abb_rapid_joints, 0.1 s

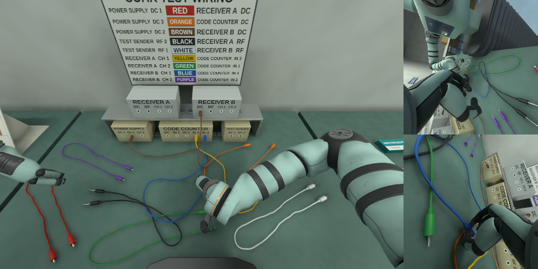R joints 80 34 -97 125 51 -99 105, 384 -21 16, 22 -26 -94, 76 65 0, 2, tips 15 28 90, 16 49 92, 6 37 56. L joints 100 120 -103 123 164 -75 -93, 332 353 201, 32 -12 -94, 34 94 -1, 8, tips 14 -24 90, 15 -55 92, 5 -36 62. Torso joints 229. Base. Head 0 39. Camera 152 2 552, 68 0 -73, 0 -100 0
T_ROB_R: MoveAbsJ [80.0,34.0,-97.3,125.0,51.1,-98.8,104.7], vmax, fine, tool0;
T_ROB_R: g_MoveTo 2.5;
T_ROB_R: Set_thumb [15.3,27.7,89.5];
T_ROB_R: Set_index [15.6,48.6,91.7];
T_ROB_R: Set_middle [5.6,36.9,56.3];
T_ROB_L: MoveAbsJ [99.9,120.4,-103.1,122.7,163.8,-74.6,-93.3], vmax, fine, tool0;
T_ROB_L: g_MoveTo 8.2;
T_ROB_L: Set_thumb [14.4,-24.5,90.3];
T_ROB_L: Set_index [14.8,-54.6,91.8];
T_ROB_L: Set_middle [4.8,-36.0,61.8];
Set_torso [228.7];
Set_base [0.0,0.0,0.0];
Set_head [0.0,39.0];

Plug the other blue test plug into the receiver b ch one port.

T_ROB_R: MoveAbsJ [79.9,33.8,-97.3,125.1,51.2,-99.1,105.0], vmax, fine, tool0;
T_ROB_R: g_MoveTo 0.0;
T_ROB_R: Set_thumb [15.2,35.2,86.9];
T_ROB_R: Set_index [16.5,40.7,87.6];
T_ROB_R: Set_middle [5.6,36.9,54.6];
T_ROB_L: Set_thumb [14.8,-24.6,90.3];
T_ROB_L: Set_index [14.4,-55.0,91.6];
T_ROB_L: Set_middle [5.2,-36.2,61.5];
Set_base [0.0,-0.1,0.0];
